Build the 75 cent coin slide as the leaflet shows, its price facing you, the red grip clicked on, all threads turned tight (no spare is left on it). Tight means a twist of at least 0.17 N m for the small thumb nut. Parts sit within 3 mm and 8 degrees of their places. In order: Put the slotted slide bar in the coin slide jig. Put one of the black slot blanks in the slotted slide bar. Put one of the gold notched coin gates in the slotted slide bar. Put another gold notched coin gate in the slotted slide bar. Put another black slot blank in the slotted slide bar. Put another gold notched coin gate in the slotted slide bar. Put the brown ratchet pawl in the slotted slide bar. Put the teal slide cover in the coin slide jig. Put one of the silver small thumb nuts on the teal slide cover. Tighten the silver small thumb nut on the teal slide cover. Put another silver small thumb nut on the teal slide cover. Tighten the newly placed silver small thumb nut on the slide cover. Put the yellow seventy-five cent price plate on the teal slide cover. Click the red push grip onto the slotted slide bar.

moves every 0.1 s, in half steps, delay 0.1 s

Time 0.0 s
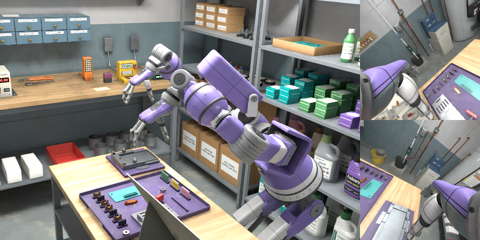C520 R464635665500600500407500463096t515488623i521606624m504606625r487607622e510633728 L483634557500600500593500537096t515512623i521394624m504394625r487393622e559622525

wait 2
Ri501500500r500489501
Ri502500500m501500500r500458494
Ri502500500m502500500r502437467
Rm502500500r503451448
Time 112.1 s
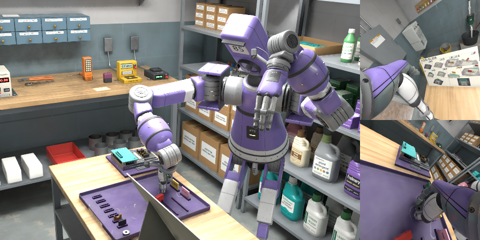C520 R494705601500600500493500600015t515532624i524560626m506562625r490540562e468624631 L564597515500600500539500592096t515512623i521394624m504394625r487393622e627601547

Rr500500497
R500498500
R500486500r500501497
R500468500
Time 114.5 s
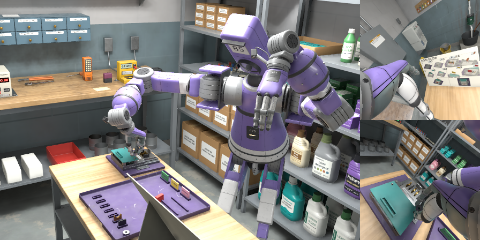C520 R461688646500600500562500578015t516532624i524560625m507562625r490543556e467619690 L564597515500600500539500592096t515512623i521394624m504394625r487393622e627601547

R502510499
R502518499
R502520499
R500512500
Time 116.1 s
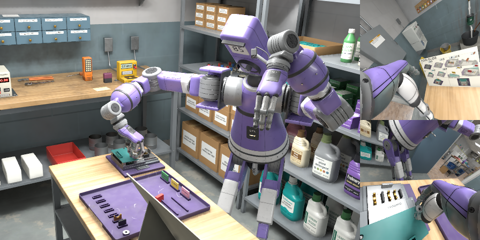C520 R461692646499600500591501459014t514531624i523559625m506560624r490543556e478622708 L564597515500600500539500592096t515512623i521394624m504394625r487393622e627601547

R501504502499610498500e574506571
R501504502498612501500
R501502502498608501500
R501504502498604501500e554460539
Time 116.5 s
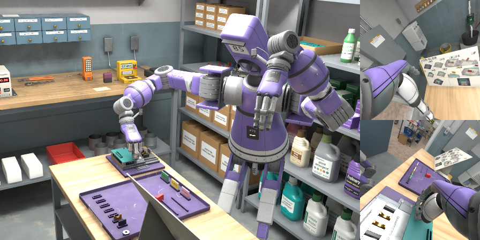C520 R461692646499600501527501404013t514532624i524559625m506561625r490543556e495621725 L565597515500600500539500592096t515512623i521394624m504394625r487393622e627601547

R500504500500590500500e530442520
R501502502498572501500e507430501
R503504501497560499500
R503504501497558499500e521514513
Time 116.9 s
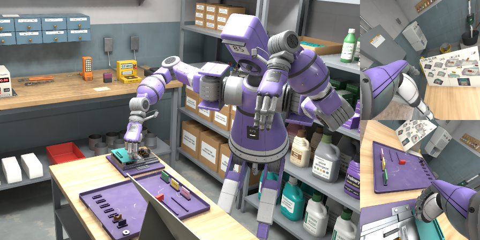C520 R461692646499600501473501404013t514532624i524560625m506561625r490543556e498611727 L565597515500600500539500592096t515512623i521394624m504394625r487393622e627601547

R503504501500568500500
R501504502500584500500e540610519
R500502500500588500500t505515495m500492497e516594505
R500502500500576500500e491556489
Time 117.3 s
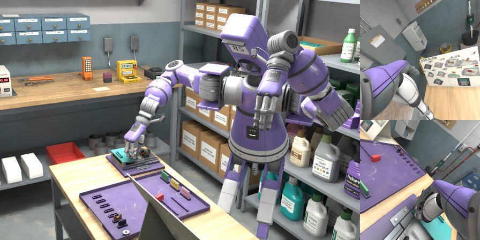C520 R461692646500600500425500433013t514533624i524560625m505562625r490543556e505626730 L565597515500600500539500592096t515512623i521394624m504394625r487393622e627601547

R500502500501554502500
R500502500501526502500
R501502502500508500500
hold
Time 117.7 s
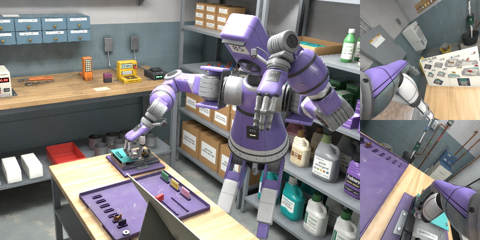C520 R461692646499600500409499460013t515533624i524560625m505561625r490543556e502630729 L564597515500600500539500592096t515512623i521394624m504394625r487393622e627601547

hold
R500500500
R500498500
R500496500
R501494502t503510497i499493498m500496499
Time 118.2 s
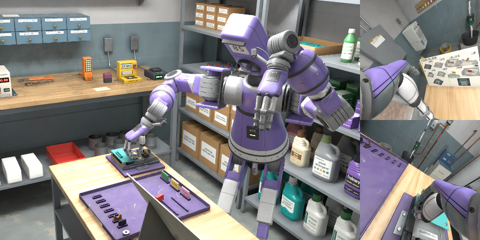C520 R461692646500600500408500460013t516533624i524561625m505561625r490543556e502630729 L564597515500600500539500592096t515512623i521394624m504394625r487393622e627601547

Rt502511497i499492498
Rt502513496i498491497m500494498
Rt502514495i498490496m500493497
Rt502515495i498489496
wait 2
R502498499t501507498i499495499m500497499
R502500499500498500500t500499500i499500500m500500501
Ri500501500m500501500
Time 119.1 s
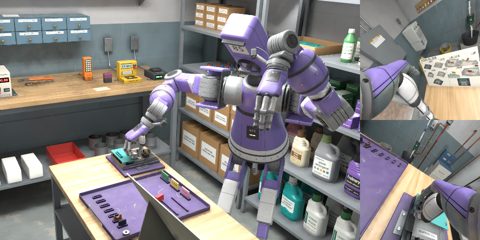C520 R461692646500600500408500460014t516533624i525561626m505562625r490543556e503630729 L564597515500600500539500592096t515512623i521394624m504394625r487393622e627601547

R501502502499494498500t500499500i500502500m500502500
R501502502499474498500t500498500i500502500
R501502502500452500500t500497500i500502500m500503500
R501502502500434500500t500494500i500506499m500507499r500498504e502432508
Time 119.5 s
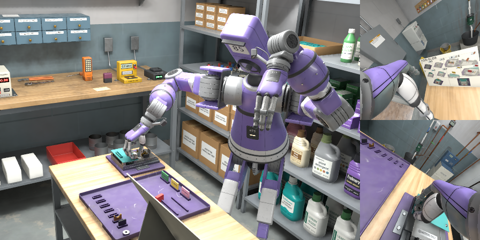C520 R461692646500600500414500448019t516530624i525564626m505564626r490543556e504625730 L564597515500600500539500592096t515512623i521394624m504394625r487393622e627601547

R503500501500424500500i499505499m501507499r500499505
R500498500500422500500i499504500m501503500r500499505e461390471
R499500498500436500500r500499506
R497500499498450501500e458422457
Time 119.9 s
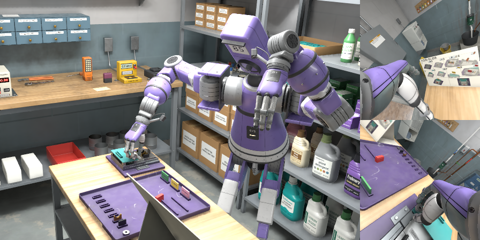C520 R462692647500600501447501415030t516525624i524569625m506571625r490542560e500610728 L565597515500600500539500592096t515512623i521394624m504394625r487393622e627601547

R497500499500458500500t499499500m500499500r500499504e475468475
R497500502500460500500
R500500500499460498500
R502500499499454498500
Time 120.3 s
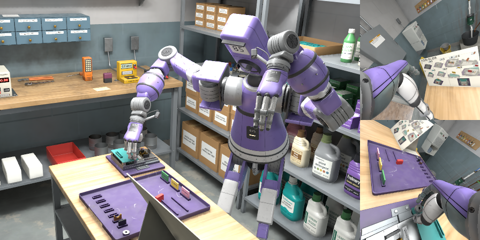C520 R461692647500600500480500402030t515524624i524569626m506570625r490540566e495604724 L564597515500600500539500592096t515512623i521394624m504394625r487393622e627601547

R502502499500428500500
R500502500500400500500
R499500498500386500500
R499498498500380500500
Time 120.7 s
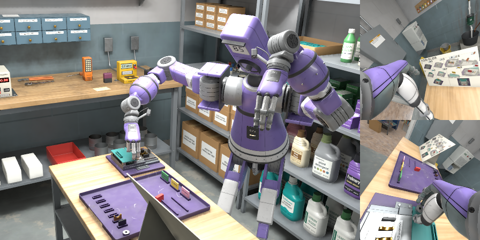C520 R461692647500600500536500407030t515524624i524569626m506569625r490540566e488616720 L565597515500600500539500592096t515512623i521394624m504394625r487393622e627601547

R499500498502380499500
R499500498502380499500
R500502500503382501500
R500502500503382501500t500503500i500497500m500497500
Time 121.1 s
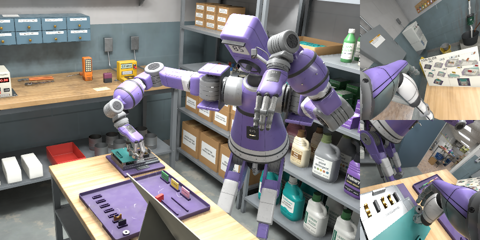C520 R461691646500600499594499466030t515524624i524569626m506569625r490540566e474618704 L564597515500600500539500592096t515512623i521394624m504394625r487393622e627601547

R498502501503380501500t500505500i500494500m500495500
R498502501503384501500i500494500m500495500
R500502500502400503500t500504500i500494500m500495500
R500502500502424503500t500504500i500494500m500495500
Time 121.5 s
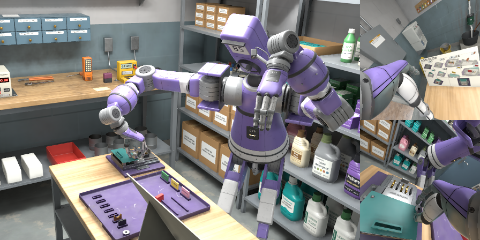C520 R461691646501600499592499539022t515528624i524564626m506565625r490540566e469618694 L564597515500600500539500592096t515512623i521394624m504394625r487393622e627601547

R500500500503458501500t500499500i500494500m500495500
R500500500503492501500i500499500m500495500
R500502500501522502500m500494500
R498502501501548502500t500508498i499494498m500498498
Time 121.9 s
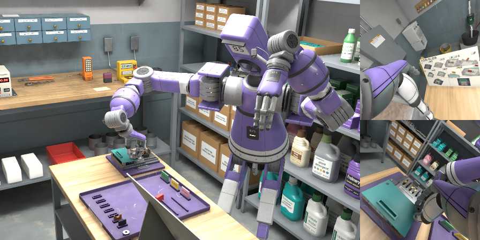C520 R461691646500600500575500566018t515527625i524561626m506559626r490540566e467618690 L565597515500600500539500592096t515512623i521394624m504394625r487393622e627601547

R498502501500576500500t501514497i499492498m500496497r500500497e513502532 Le499500498
R498502501500598500500t502518495i498490497m499493496
R498500501498612501500m499492496r500500497e532500562 Le499500498
R499500503500612500500t504516495r500500497
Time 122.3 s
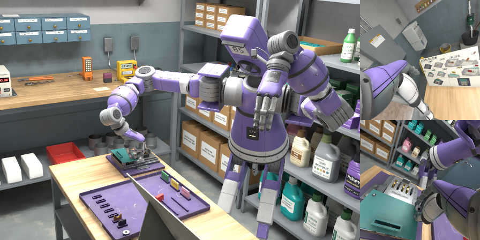C520 R461692646500600500597500524015t513530624i524558626m506560625r490540564e469619695 L564597515500600500539500592096t515512623i521394624m504394625r487393622e627601547

R501500502500612500500t505516496e550496578
R501500502500610500500r500500497
R501500502498610501500e563498577
R502500503498612501500r500501497
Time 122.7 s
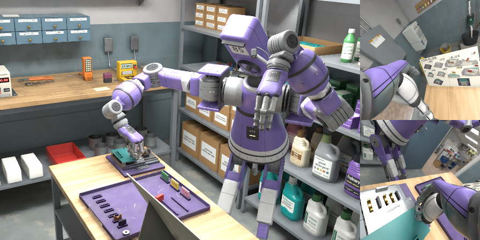C520 R461692646500600501585500447014t513530624i524558626m506559625r490540560e479618710 L564597515500600500539500592096t515512623i521394624m504394625r487393622e627601547

R502502503498612501500
R502500503500608500500
R502500503500588500500t506515496i498491497m500492497r500501498
R502502503498572501500
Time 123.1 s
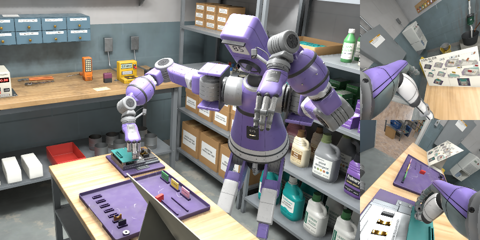C520 R461692646500600501522501403014t513531624i524559626m506560625r490541558e491613722 L565597515500600500539500592096t515512623i521394624m504394625r487393622e627601547

R503502505498560501500e511440499
R503502505500558500500e497428483
R506502503500548500500i498489496r500501500e495446482
R507500501500540500500
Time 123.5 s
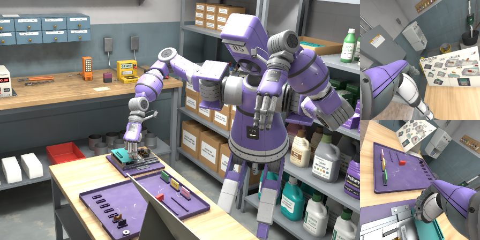C520 R460692646500600500475500403014t515532624i524560626m506560625r490542556e494601723 L565597515500600500539500592096t515512623i521394624m504394625r487393622e627601547

R505500502500536500500
R505502502500536500500e530556534
R505502502500538500500
R505502502502550499500
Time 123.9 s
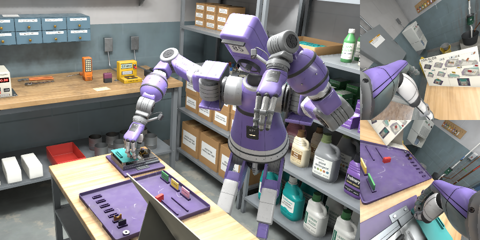C520 R461692646500600499446499416013t514532624i525559626m506560626r490543556e499608727 L564597515500600500539500592096t515512623i521394624m504394625r487393622e627601547

R505502502502576499500
R505500502502590499500
R504500500501582502500
R503500498501560502500e476550481
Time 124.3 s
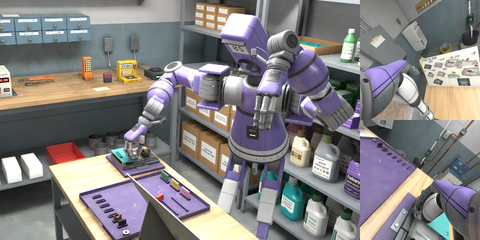C520 R461692646501600499411500454013t514532624i525560626m506561626r490543556e500625728 L564597515500600500539500592096t515512623i521394624m504394625r487393622e627601547

R503500501501532502500
Rt505513496i497488496
hold
hold
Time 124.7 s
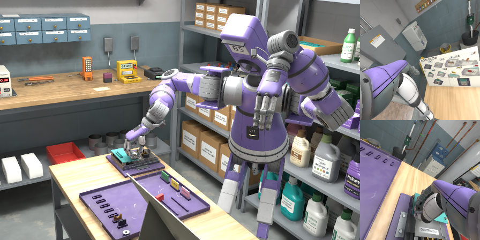C520 R461692646500600499403499474014t515532624i525560626m506560626r490543556e499628727 L564597515500600500539500592096t515512623i521394624m504394625r487393622e627601547

R503500498502498499500t503508498i498492498m500495498
Rt500502500i500499500m500499500
Rt500499500i500501500m500501500
R504500500500494500500t500499500i500502500m500501500
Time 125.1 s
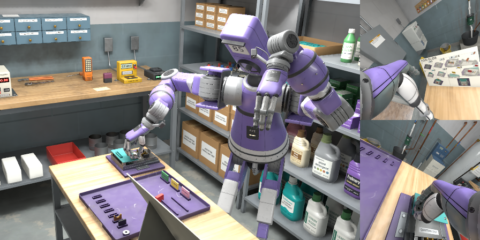C520 R461692646500600500404500473016t515530625i525561627m506561626r490543556e498628726 L564597515500600500539500592096t515512623i521394624m504394625r487393622e627601547

R504502500500474500500t500498499i500502499m500502499
R503502501500450500500t500497499i500502499m500502499
R503502501502422499500t500493500i500509499m500507499r500499503e519432517
R501500502500406500500t500495500m500507499r500498506
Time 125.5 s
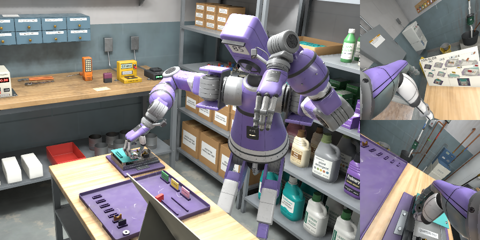C520 R461692646500600500413500451022t515528624i525564626m506565625r490543556e502621729 L564597515500600500539500592096t515512623i521394624m504394625r487393622e627601547

R498498501498424501500i499505500r500497507
R497498499498452501500i499500500m500501500r500499505
R499498498500466500500m500499501r500500504e479452479
R500500500500470500500
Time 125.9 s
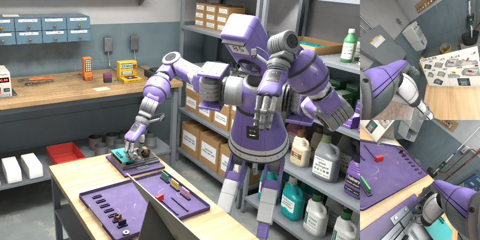C520 R461692646500600500445500416032t515524624i524571626m506571625r490540564e498605726 L564597515500600500539500592096t515512623i521394624m504394625r487393622e627601547

R500500500500470500500i500499500e477456474
R500500500499472498500
R498500501500472500500e475460468
R497502502501468502500
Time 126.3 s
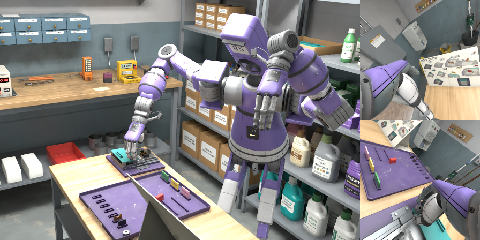C520 R462692646501600500462500407031t515524624i524570625m506570626r490541566e494597721 L564597515500600500539500592096t515512623i521394624m504394625r487393622e627601547

R497500499500456500500
R500500500499444498500
R502500499497440499500
R502500499500426500500e479548491
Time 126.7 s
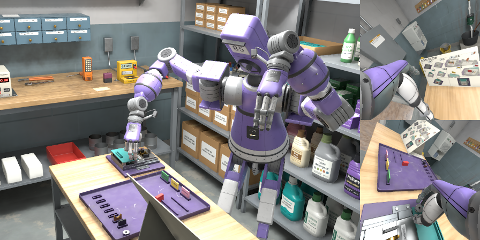C520 R461692647500600500496500400031t515524624i524569625m506570626r490541566e494608724 L564597516500600500539500592096t515512623i521394624m504394625r487393622e627601547

R501500497500408500500
R499500498500394500500
R497500499500390500500
R497500499503388501500
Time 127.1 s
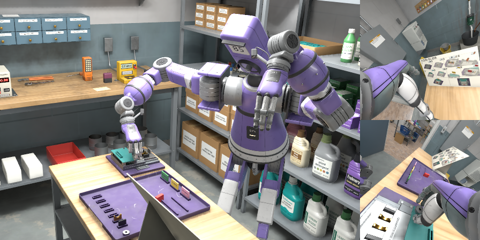C520 R461692646500600499559499419031t515524624i524569625m506570626r490541566e483615715 L564597515500600500539500592096t515512623i521394624m504394625r487393622e627601547

R499502498503390501500
R500502500503390501500
R500502500503388501500t500499501i500499500m500499500
R500502500503390501500t500503501i500495500m500494500
